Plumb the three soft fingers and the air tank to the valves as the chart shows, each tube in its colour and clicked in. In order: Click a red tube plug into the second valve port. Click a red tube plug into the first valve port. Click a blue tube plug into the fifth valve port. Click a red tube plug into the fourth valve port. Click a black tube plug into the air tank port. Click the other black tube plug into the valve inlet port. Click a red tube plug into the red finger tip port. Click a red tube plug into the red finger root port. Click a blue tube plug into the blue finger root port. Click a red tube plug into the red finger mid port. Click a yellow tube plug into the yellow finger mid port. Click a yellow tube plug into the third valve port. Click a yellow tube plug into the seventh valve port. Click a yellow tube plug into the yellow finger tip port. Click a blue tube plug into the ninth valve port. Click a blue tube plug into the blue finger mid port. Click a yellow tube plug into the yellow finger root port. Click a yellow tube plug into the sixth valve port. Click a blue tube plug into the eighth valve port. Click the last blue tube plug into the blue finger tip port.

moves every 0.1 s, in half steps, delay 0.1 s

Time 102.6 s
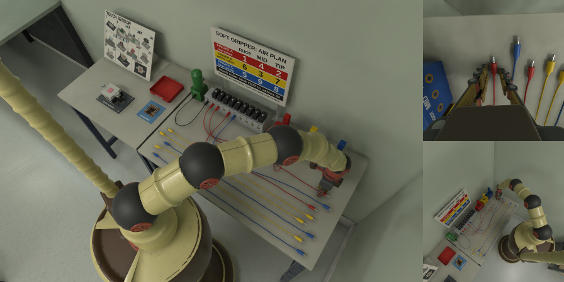C558 R600822371500600500441500419024e533674348

hold
hold
hold
hold
hold
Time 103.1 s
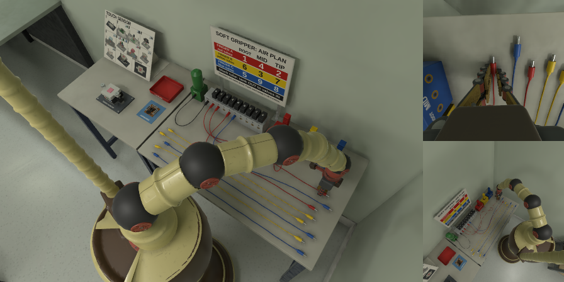C558 R600823371500600500441500420012e533674348

hold
hold
R497482500
R496466499500498500500
R486450499498488499500
R467448497500476500500
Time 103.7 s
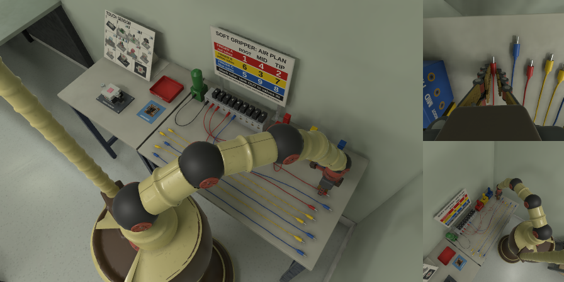C558 R600820371500600500441500419012e533671348

R444460497500456500500
R425474495500440500500
R414484493499430502500
R413484497499426502500
R410484511499426502500
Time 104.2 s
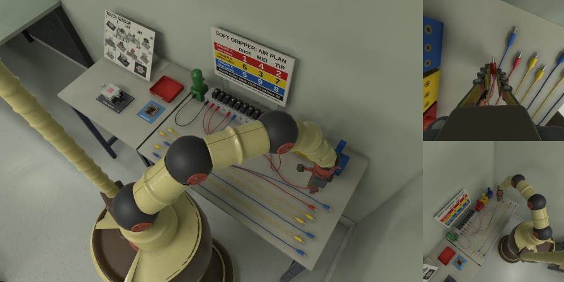C558 R585811370501600500479501402012e527656348

R409484528499428502500
R413484556499434502500
R416486581500442500500
R423486600500448500500
R429486609502454501500
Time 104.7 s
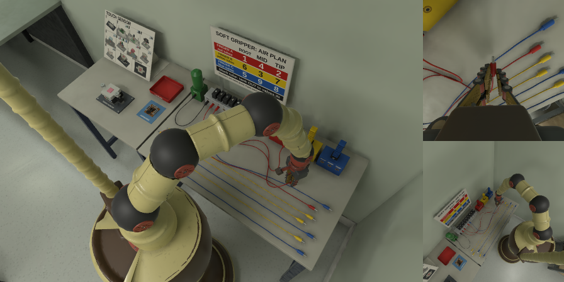C558 R564808380501600500538500408012e517647357

R435486614500460503500
R437486616502462501500
R440486611502464501500
R445488605502466501500
R461498594502472501500
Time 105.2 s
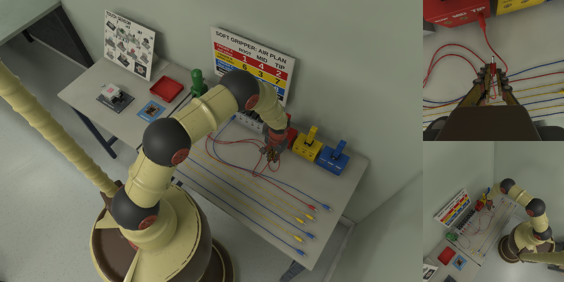C558 R547806409501600499570499428012e505646374

R480510584502478501500
R502522565
R517528549503496500500
R521522532503498500500
R515512517
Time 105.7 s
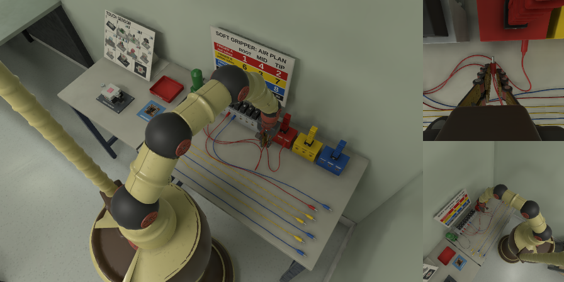C558 R544810430500600499580499440012e501654385

R506502505
hold
hold
hold
hold
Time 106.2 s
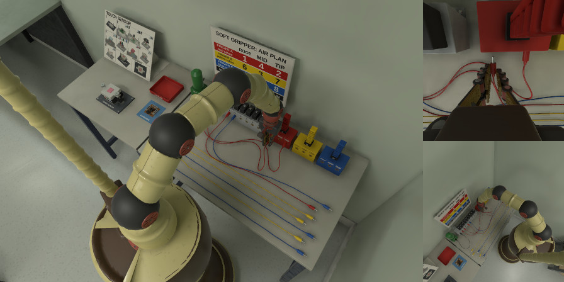C558 R546812432500600500581500441012e502657386

hold
hold
R501498496
hold
R501496496
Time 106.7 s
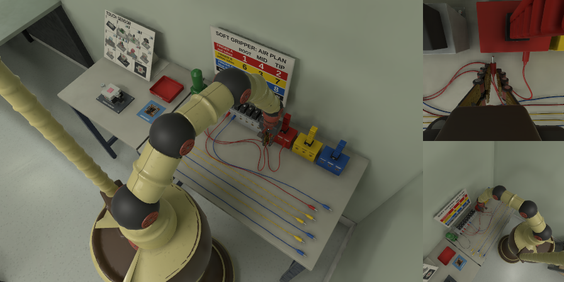C558 R546812432500600500581500441012e502658386

hold
hold
hold
R503498502
R505498509
R509496512
